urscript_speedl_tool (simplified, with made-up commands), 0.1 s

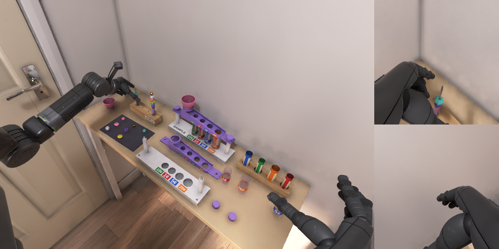R 212 322 184, -4 29 96, 96 -24 11, 96, tips 15 -12 123, 21 106 124, 4 106 125, -13 107 122, -28 104 102. L -225 548 796, 62 74 26, 38 0 -92, 71, tips 15 13 123, 16 -104 124, 7 -43 75, -10 -40 66, -22 -40 59. Base. Camera 659, 1 68 73, 100 -2 0

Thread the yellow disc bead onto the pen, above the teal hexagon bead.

right: speedl(in_tool([0.000, 0.000, 0.000, 0.00, 0.00, 0.00]), a=5)
right: rq_move(0)
right: set_thumb([0.000, 0.000, 0.000])
right: set_index([0.000, 0.000, 0.000])
right: set_middle([0.000, 0.000, 0.000])
right: set_ring([0.000, 0.000, 0.000])
right: set_little([0.000, 0.000, 0.000])
left: speedl(in_tool([-0.027, 0.009, -0.027, 0.00, 0.00, 0.00]), a=5)
left: rq_move(96)
left: set_thumb([0.000, -0.080, 0.010])
left: set_index([0.000, 0.049, 0.010])
left: set_middle([0.000, 0.000, 0.000])
left: set_ring([0.000, 0.000, 0.000])
left: set_little([0.000, 0.000, 0.000])
set_base([0.000, 0.000, 0.00])
